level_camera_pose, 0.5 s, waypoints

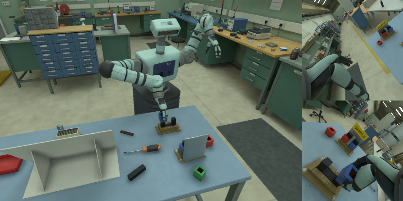R 62 667 847, 0 100 0, 26 0 -97, 38, tips 13 13 104, 18 63 105, 4 64 105. L 387 397 1142, 0 100 0, -48 0 87, 81, tips 13 10 103, 18 -89 104, 3 -90 105. Base. Camera 778, -1 55 84, 100 1 0
R516667462500600500526500403038t500500500i500500500m500500500 L597599535500600500452500587081t500500500i500500500m500500500 B500500500

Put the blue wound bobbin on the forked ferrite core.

R516670462501600500526500403023t501520496i499488498m500493499
